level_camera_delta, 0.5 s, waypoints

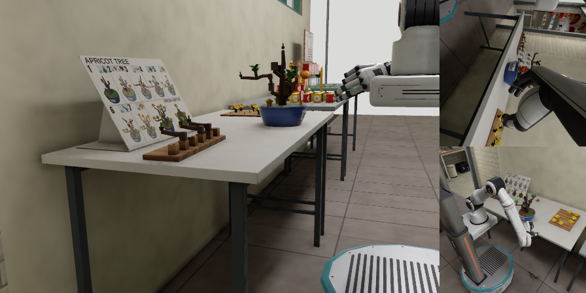R 528 107 1621, -68 50 54, -65 -6 -76, 64, tips 21 23 177, 34 108 178, 9 109 178, -14 57 94, -31 56 84. Base. Camera 945, 0 19 98, 100 2 0

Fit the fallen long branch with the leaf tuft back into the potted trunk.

R500627500500500500499t500499500m500500500r500500500l500500500 B500500500
